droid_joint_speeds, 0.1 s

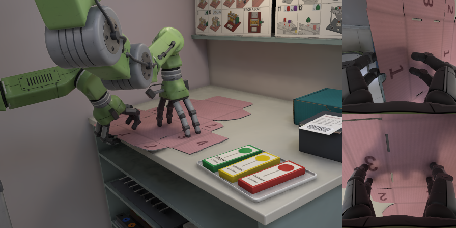R joints -41 19 30 48 139 120 88, 466 139 894, 1 0 -100, -3 100 0, 126, tips 19 -75 146, 18 75 146, -18 75 147, -18 -74 146. L joints -8 -58 40 111 137 80 -13, 334 244 885, 46 27 -85, 89 -9 45, 49, tips 18 31 131, 18 -34 131, -18 -31 131, -18 31 131. Torso joints 795. Base. Camera -109 -805 1273, 49 82 -29, 84 -53 -12

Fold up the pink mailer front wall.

[0.00, 0.00, 0.00, 0.00, 0.00, 0.00, 0.00, 0.06, 0.000, 0.000, 0.000, 0.000, 0.000, 0.000, 0.000, 0.000, 0.000, 0.000, 0.000, 0.000, 0.08, 0.16, 0.54, -0.22, -0.34, 1.06, -0.66, 0.72, 0.000, 0.000, 0.000, 0.000, 0.010, -0.009, 0.000, 0.000, 0.000, 0.000, 0.000, 0.000, 0.000, 0.000, 0.000, 0.00]
